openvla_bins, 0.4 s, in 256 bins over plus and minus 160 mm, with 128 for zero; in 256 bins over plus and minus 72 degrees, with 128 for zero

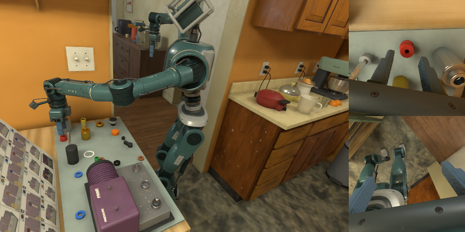R -147 -412 1266, -13 87 47, -2 -48 88, 110. L -510 61 877, -13 87 47, -27 -49 83, 42. Base. Camera 604, 13 -87 -47

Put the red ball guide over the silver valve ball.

128 128 128 128 128 128 255 127 136 132 128 128 128 97 128 128 128
